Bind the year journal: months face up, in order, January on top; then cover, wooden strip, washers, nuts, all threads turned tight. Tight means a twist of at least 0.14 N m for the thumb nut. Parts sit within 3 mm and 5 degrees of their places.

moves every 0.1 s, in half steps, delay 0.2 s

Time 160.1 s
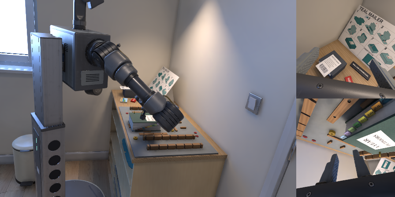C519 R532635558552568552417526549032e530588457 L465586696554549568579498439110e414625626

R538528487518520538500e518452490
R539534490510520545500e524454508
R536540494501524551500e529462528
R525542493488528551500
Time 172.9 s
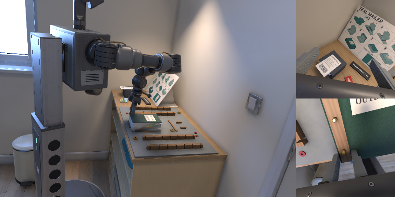C519 R488646583489599499525501403026e536552546 L465586695554549568579498439110e414624626

hold
R500502500500500500512
hold
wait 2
R501498497
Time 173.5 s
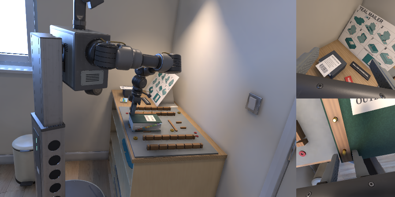C519 R488646583489599499524502403036e536552546 L464586696554549568579498439110e414624626

R501478497
R499456498
R498448501
R498452501
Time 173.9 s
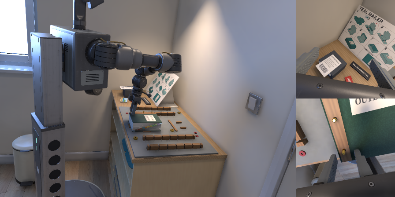C519 R489645583489599499525501403038e536551546 L465586696554549568579498439110e414624626

R500472500
hold
hold
R500500500
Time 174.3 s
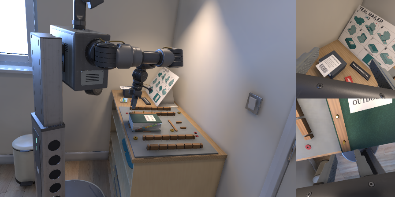C519 R488635582489599499525502403038e537544545 L464586696554549568579498439110e414624626

R500492500e500486500 L500492500e500492500
R500478500e500474500 L500478500e500478500
R500464500e500462500 L500462500e500464500
R497452499e502454499 L499452498e504456501
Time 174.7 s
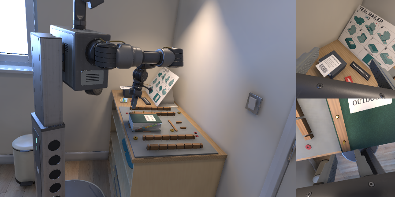C519 R488635583489599499525502403038e537543545 L465585696554549568579498439110e414624626

R497446499e501450497 L499446498e509452501
R500450500e501452497 L500448500e507454502
R500456500e501456497 L500456500e502458499
R500462500e500460500 L498464501e497462499
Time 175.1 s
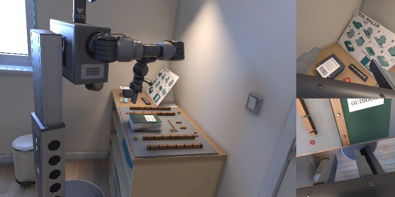C519 R488625582489599499525502403038e537533545 L465576696554549568579498438110e416615626

R500464500e500462500 L498464501e495462498
R500460500e500460500 L500458500e497458499
R500456500e502456499 L499456498e498458501
R500458500e502458499 L499458498e497460499
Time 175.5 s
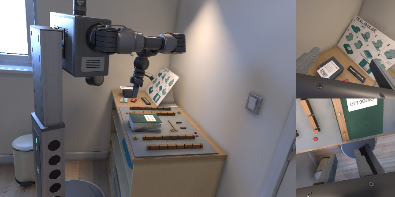C519 R488616583489599499525502403038e537524545 L465567696554549568579498439110e416606626

R499470498e500466500 L500470500e490464497
R500484500e500480500 L500482500e489478498
Le493492498
hold
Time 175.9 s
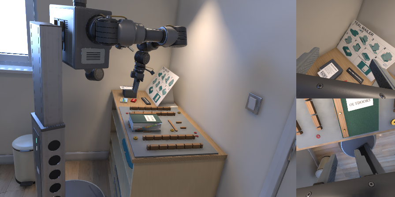C519 R488608582489599499525502403038e537515545 L465558696554549568579498439110e415597626

hold
hold
hold
B500500505
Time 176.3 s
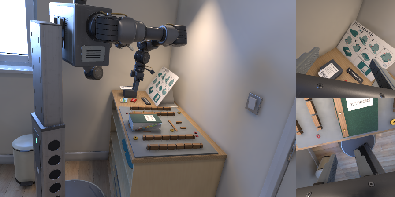C519 R488607583489599499525501403038e537515545 L465558696554549568579498439110e414596626

L500500500 B500500516
B500500532
R497498503 L495500504 B500500547
L493500505499498498500 B500500559
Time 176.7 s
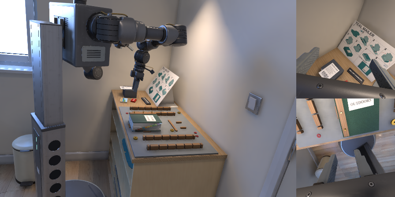C519 R488607584489599499526502404038e537515548 L462557696553549569580498440110e412596626

B500500567
L496500501 B500500571
B500500570
B500500566
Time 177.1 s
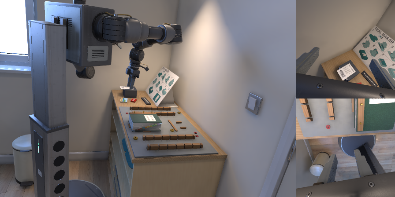C519 R478607598489599497542502409038e533515570 L434558705540549577589497455110e396596627

B500500556
B500500545
B500500531
L506498498 B500500516
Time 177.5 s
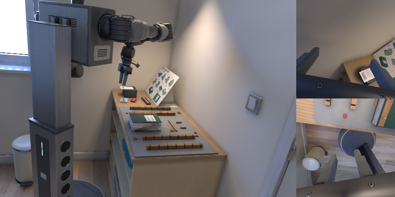C519 R464607612490599494559501419038e523515595 L399558708525549584596497473110e379596624

R503500497 L508498497501502502500
hold
R504500499 L502498499500500500500
hold
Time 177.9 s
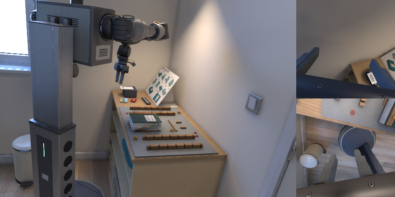C519 R459607615491599494564501423038e519515602 L389558707520549585598498479110e374596622

hold
hold
hold
L502500499
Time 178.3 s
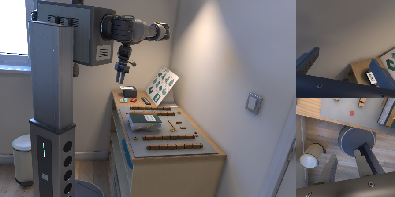C519 R460607615490599494564501423038e520515602 L390557707520549585598498478110e374596622

hold
R500500500500500500495
R506520500
R517546500501498497500
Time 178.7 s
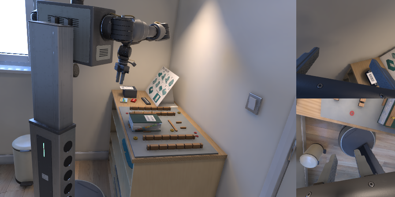C519 R460607615490599494564502423038e520515602 L390557707520549585598498478110e374596622

R530574500502496495500
R539590501504496494500
R540604501504496494500
R542608500506494494500
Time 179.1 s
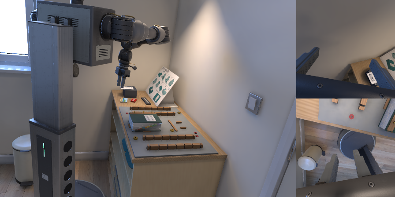C519 R463616615492600494565501424033e521521601 L390558707520549585598498478110e374596622

R540606501506494494500e504564482
R540602501504496494500e500562481
R536590500504496494500e497552484
R530574500
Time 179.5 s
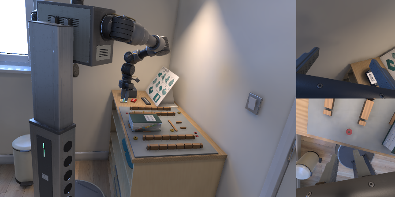C519 R472639615497600497568500426033e522536597 L390558707520549585598498478110e374596622

R518546502503498497500
R508518499
hold
hold
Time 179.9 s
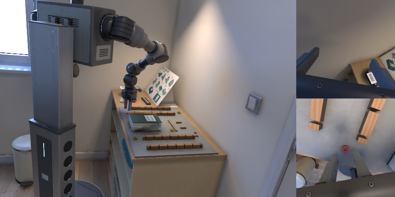C519 R479655616500600499569500428033e521546595 L390558707520549585598498478110e374596622

hold
hold
R499520503
R499538503
